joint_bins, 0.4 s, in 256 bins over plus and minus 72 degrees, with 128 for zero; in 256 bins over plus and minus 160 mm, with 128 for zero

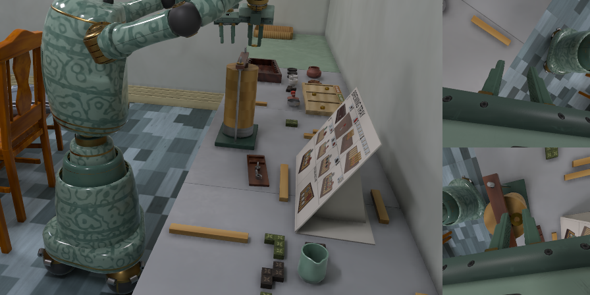R joints 127 40 -90 70 -112 124 -79, 589 -256 350, 8 22 -97, 94 -35 0, 20. L joints 120 37 -97 72 -91 102 -86, 600 186 266, -1 -38 -92, -100 0 1, 38. Torso joints 240. Base. Camera 181 -1569 618, 21 87 -44, 98 -21 4

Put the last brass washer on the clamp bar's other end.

125 124 133 138 129 124 145 0 128 128 128 128 128 128 128 89 128 128 128 128
